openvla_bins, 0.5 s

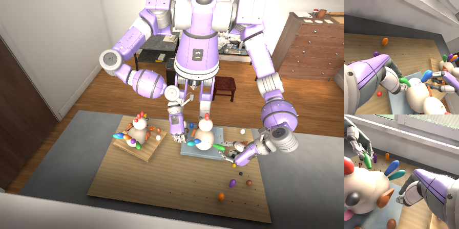R 62 114 818, 33 70 64, -16 71 -69, 0, tips 15 36 125, 16 58 125, 6 44 74, -10 41 66. L 209 141 727, -61 -17 78, 36 -93 8, 7, tips 16 -31 124, 15 -61 126, 7 -45 63, -10 -43 56. Base. Camera 728, 0 -70 -72

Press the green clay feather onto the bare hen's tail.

128 129 128 128 128 128 0 128 128 128 128 128 128 128 128 128 128 128 128 127 128 130 128 128 128 0 128 128 128 128 128 128 128 128 128 128 128 128 128 128 128
